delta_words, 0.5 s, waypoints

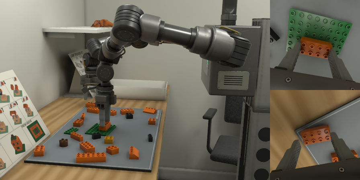R -222 404 1719, 0 100 0, 93 0 -37, 62. L -117 410 1332, 0 100 0, 24 0 97, 57. Base. Camera 1242, 0 20 98, 100 -2 0

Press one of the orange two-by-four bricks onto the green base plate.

R right 0 L down 3 tipaway 0 close 10
